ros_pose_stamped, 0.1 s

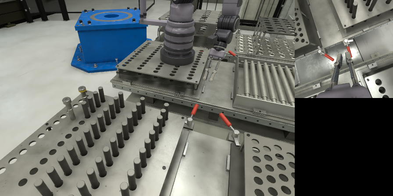R 353 211 197, 49 -10 -86, -14 -99 4, 10. Camera 982 222 546, -73 -31 -61, -39 92 -1
pose: {position: {x: 0.3531, y: 0.2107, z: 0.1972}, orientation: {x: 0.963, y: -0.064, z: 0.259, w: 0.036}}
gripper: {position: 0.0097}

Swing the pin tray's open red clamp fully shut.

pose: {position: {x: 0.3639, y: 0.2172, z: 0.1492}, orientation: {x: 0.970, y: -0.033, z: 0.241, w: 0.018}}
gripper: {position: 0.0000}
